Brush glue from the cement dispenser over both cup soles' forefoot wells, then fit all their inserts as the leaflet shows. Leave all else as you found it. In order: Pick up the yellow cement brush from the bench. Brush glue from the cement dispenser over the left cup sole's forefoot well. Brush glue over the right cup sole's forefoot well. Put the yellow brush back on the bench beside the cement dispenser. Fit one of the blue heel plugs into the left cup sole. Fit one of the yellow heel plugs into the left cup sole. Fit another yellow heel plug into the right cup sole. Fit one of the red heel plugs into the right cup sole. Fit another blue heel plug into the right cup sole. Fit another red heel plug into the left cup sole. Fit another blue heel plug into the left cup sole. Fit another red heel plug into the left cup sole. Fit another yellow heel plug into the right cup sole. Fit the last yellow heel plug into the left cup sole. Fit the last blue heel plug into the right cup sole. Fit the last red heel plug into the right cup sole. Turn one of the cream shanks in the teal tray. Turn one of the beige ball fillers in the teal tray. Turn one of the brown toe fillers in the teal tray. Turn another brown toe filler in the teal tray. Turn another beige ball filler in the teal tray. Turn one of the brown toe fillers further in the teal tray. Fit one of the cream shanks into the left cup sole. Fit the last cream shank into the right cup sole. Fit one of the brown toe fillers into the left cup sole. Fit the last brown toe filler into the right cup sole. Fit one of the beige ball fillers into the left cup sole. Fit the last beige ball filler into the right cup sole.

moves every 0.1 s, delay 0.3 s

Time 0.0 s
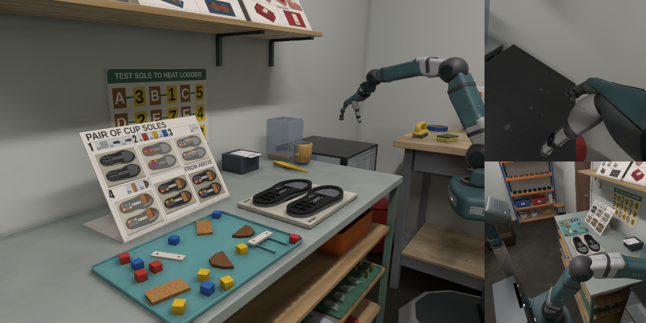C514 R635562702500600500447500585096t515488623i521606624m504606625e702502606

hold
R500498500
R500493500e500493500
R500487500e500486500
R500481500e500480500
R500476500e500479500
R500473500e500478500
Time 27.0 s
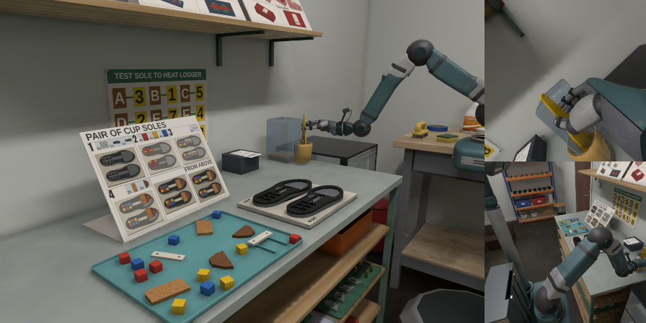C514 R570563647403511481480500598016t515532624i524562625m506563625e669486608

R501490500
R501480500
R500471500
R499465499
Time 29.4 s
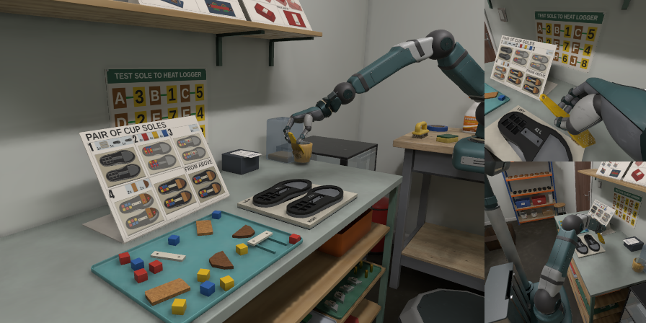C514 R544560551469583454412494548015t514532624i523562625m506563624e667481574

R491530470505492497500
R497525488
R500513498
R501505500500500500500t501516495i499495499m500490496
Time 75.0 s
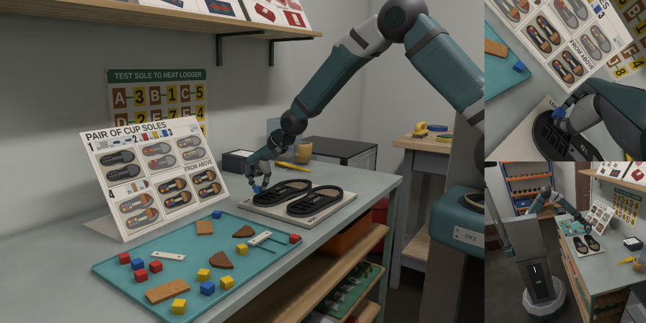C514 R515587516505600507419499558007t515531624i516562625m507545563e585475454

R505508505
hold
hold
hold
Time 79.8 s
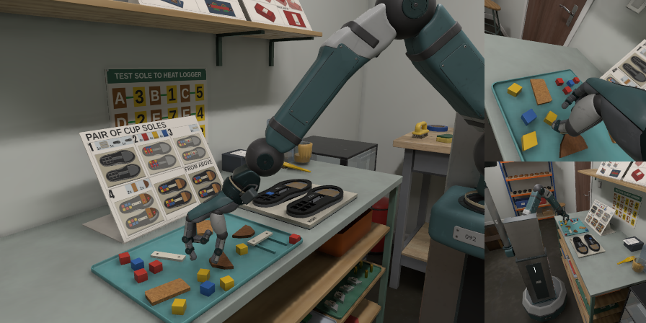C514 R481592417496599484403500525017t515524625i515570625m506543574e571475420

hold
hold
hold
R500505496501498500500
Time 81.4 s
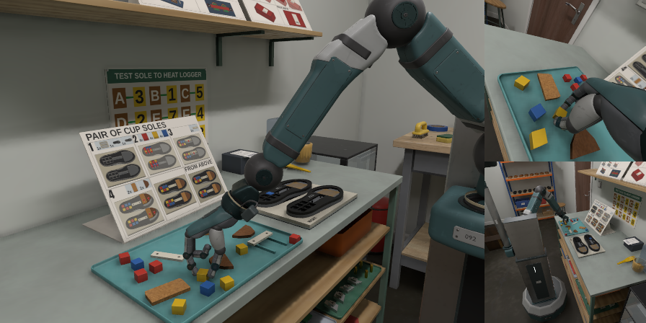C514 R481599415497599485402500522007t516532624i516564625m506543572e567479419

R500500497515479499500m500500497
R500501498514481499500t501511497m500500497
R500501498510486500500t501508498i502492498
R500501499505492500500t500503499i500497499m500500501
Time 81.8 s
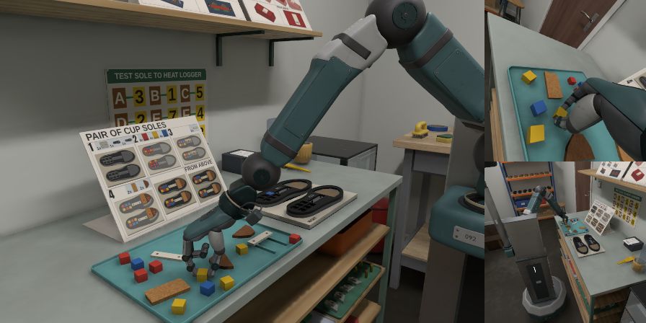C514 R481599414499600498400499503006t515532624i515563625m506543569e567479418

R501501499502497500500t500499500i500501500
Rt500497500i500503500
Rt500495500i500504500
hold
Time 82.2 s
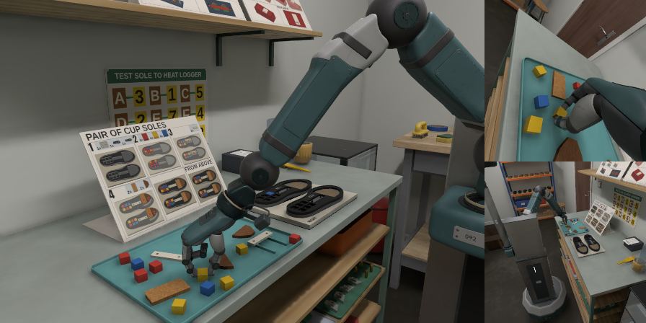C514 R481599414499599510401500486007t515532624i515564625m506543567e567479417

Rt500496500i500501500m500500502
hold
Rt500498500i500501500m500500502
R499499501m500500502
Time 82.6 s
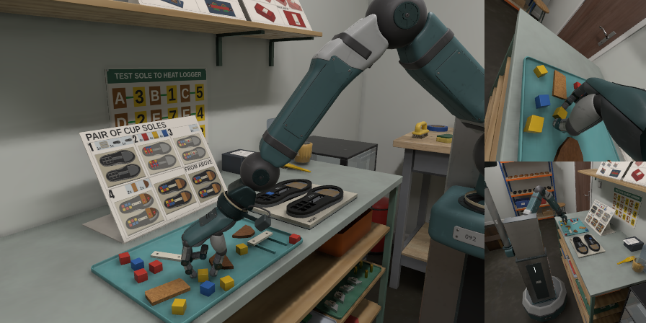C514 R481599414499599510401500486013t515527624i515568625m506544569e567479417

Rt500505500i500496500m500500504
R500499501t500505500i500496500
hold
Rt500503500i500496500
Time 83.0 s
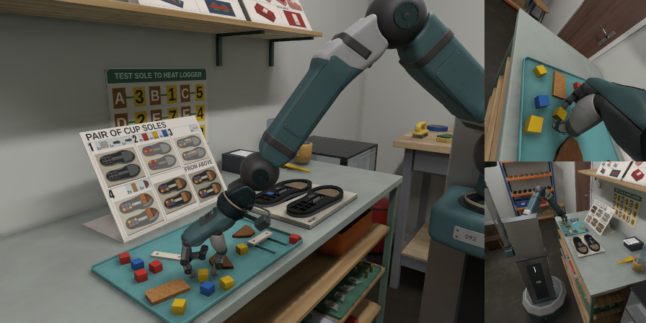C514 R481599414499599510401500486016t515525624i515569625m506543571e567479417

Ri500497499
Rt501507498i501493498m500500498
Rt501511497i501490497m500500497
Rm500500497
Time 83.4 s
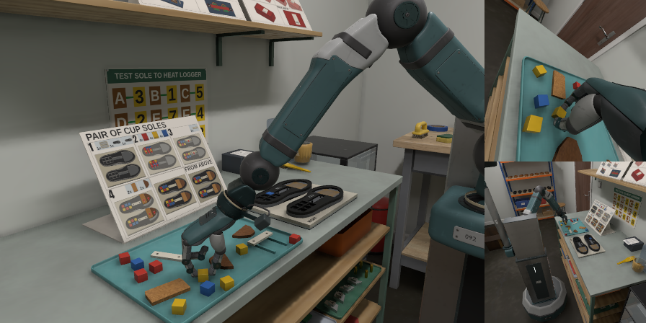C514 R481599414499599510401500486008t515530624i515565625m506543574e567479417

Ri501490497m500500497
Rm500500497
R500498500t501510497m500500497
R500490500m500500497
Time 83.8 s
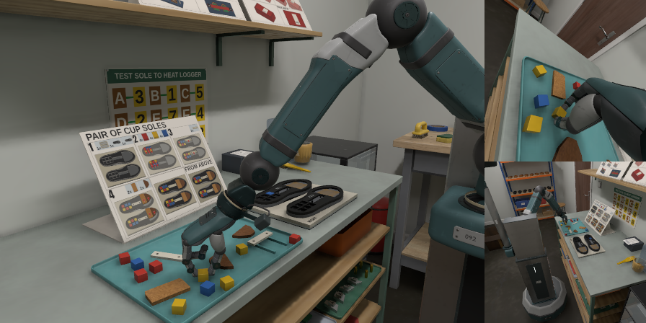C514 R481599414499599510401500486006t516532624i515563625m507543571e567479417

R501480502500501500500
R505472511500502500500t500510497m500500497
R510470523500505500500
R518479540500508500500m500500497
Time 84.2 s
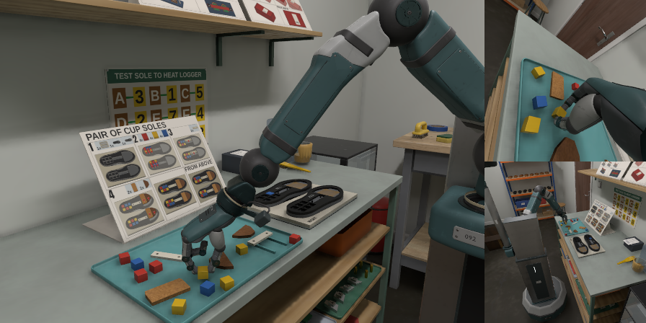C514 R481596415499599510401500486006t516532624i515563625m507544568e568478417

R523491554500511500500
R526499561500513500500
R527501563500514499500t501510497m500501499
R527500564500514499500
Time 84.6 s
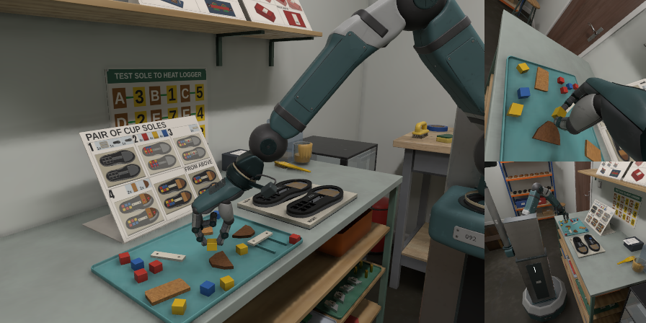C514 R486586426499599510400500494006t515532624i515563625m507544564e576471421

R528500565500514500500
R528500565501514500500
R528501565501514500500
R528501566500515500500
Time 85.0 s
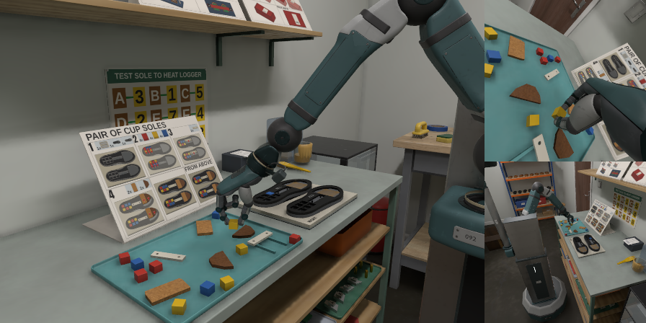C514 R497586451501600510401500514007t515532624i515563625m507544563e581468429

R528501566500515499500
R528500565501514499500
R528500565501514500500
R529500566501514500500
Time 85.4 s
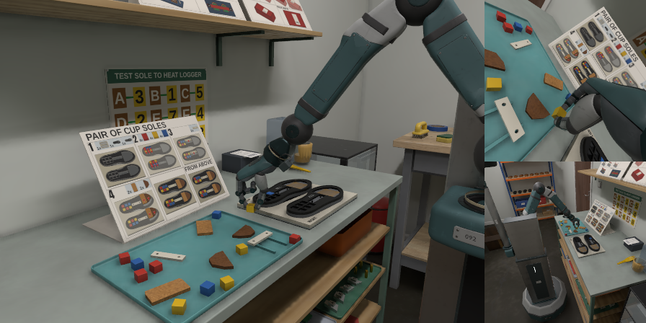C514 R508586477503600509406500535007t515532624i515563625m507545563e586468438

R529500565501513500500
R527501559501512500500
R523502551500510500500
R516506534500507500500
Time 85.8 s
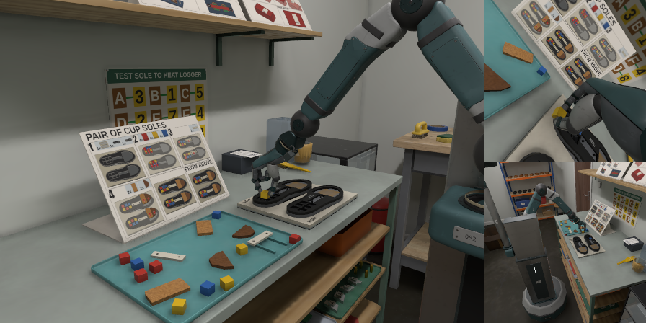C514 R519586503505600508415500553007t515532624i515563625m507545563e589469447

R509510518
R504508507
R502503503501500500500
hold
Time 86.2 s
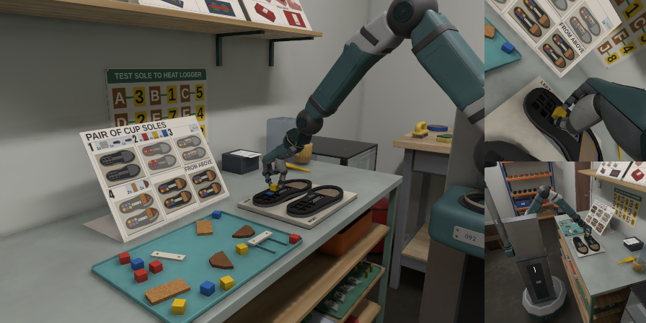C514 R526588520506600507422500563007t515532624i515563625m507545563e591472455

hold
hold
hold
hold
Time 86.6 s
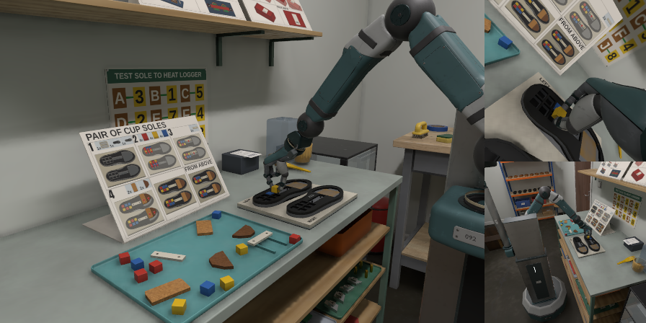C514 R527590521506599508423500563007t515532624i515563625m507545563e590473457

R501503500499501499500
R502505500
R501506500
R500505500
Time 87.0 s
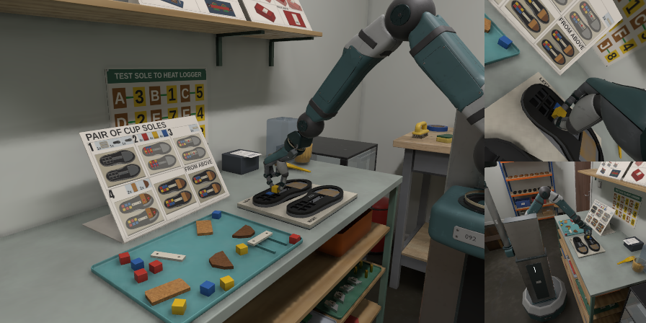C514 R527590521506599508423500563007t515532624i515563625m507545563e590473457

R500505500
R500506500
hold
hold
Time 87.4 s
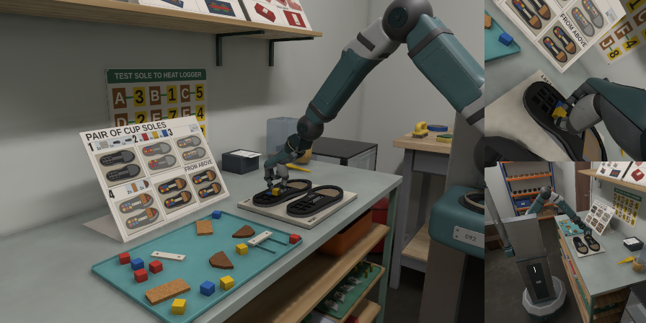C514 R528592521507600507423501564007t515532624i515563625m507545563e589474458

hold
hold
hold
R500500500499500500500t501505499i501495499
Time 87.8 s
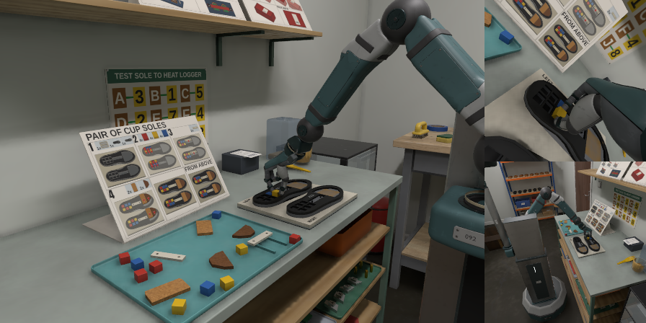C514 R528593521507600507423501564007t515532624i515563625m507545563e589475459

Rt500499500i500499500
R500501500t500498500i500502500
R500499500t500497500i500504500
R500491500
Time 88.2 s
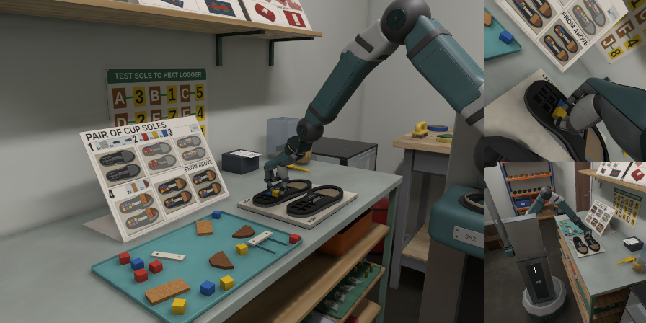C514 R528593521507600507423501564007t515531624i515563625m507545563e589475459

R498482496
R491483477499498501500t500497500m500499505
R482490457498495502500i500501500m500500506
R475497444497493502500t500497500m500500506
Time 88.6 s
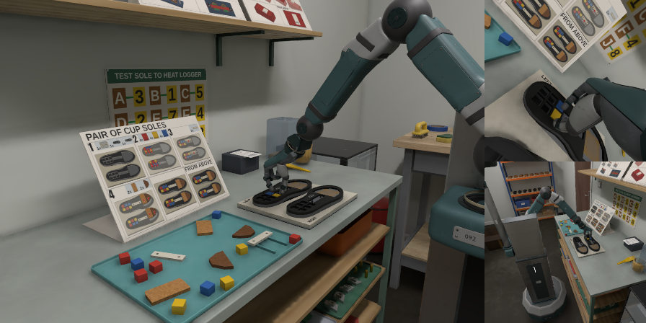C514 R527591521507600506423501564012t515528624i515567625m507545563e589475458

R473500439497493503500i500502500m500500503
R473501436497492503500m500500502
R472501435497491503500m499500502
R471501435496491502500
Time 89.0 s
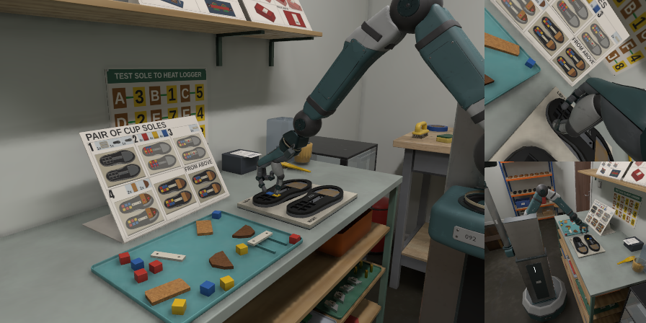C514 R520587503504600504419501558015t515526624i515568625m507544569e590470450

R470501435496491502500m500500502
R471501434496491502500m500500502
R471501434496491503500t500501500m500500503
R471501434496491502500t500505499i500496499m500500501
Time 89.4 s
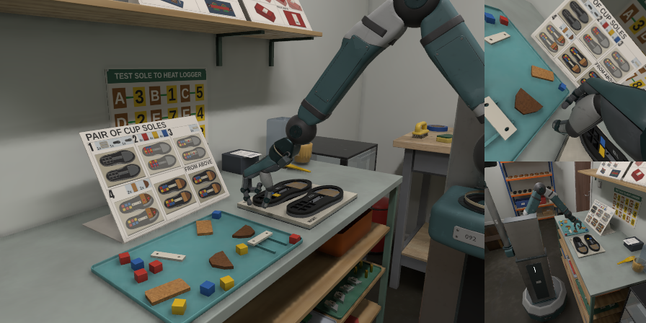C514 R509588477500600500412500547016t515525624i515569625m506544571e587468441

R471501434495491502500t500502500i500499500m500500501
R471502434495492502500t501505499i501495499m500500499
R471502434495492502500t500496501i499502501m500500501
R472501433496492501500i499502501
